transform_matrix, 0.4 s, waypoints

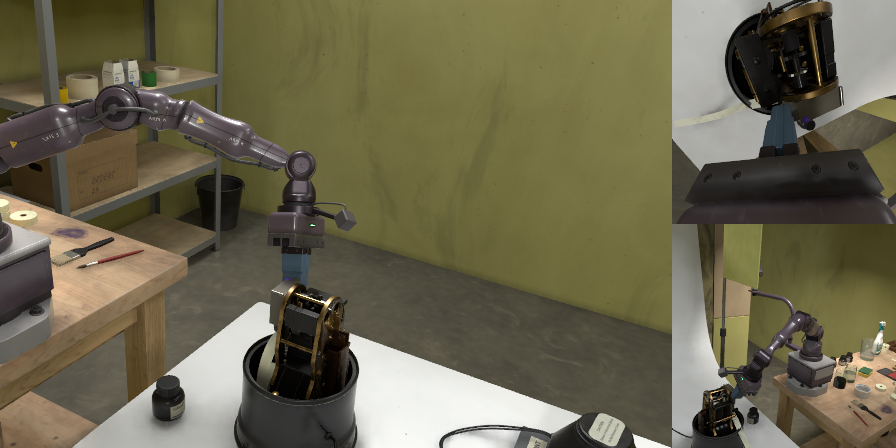R 551 175 262, 24 -39 -89, -11 -92 38, 0. Camera 974 -616 759, -38 83 -40, 89 45 9
matrix: 0.966 -0.107 0.237 0.551 -0.006 -0.920 -0.393 0.175 0.260 0.378 -0.889 0.262; gripper: 0.000

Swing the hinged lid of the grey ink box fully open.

matrix: 0.966 -0.107 0.237 0.550 -0.006 -0.920 -0.393 0.168 0.260 0.378 -0.889 0.294
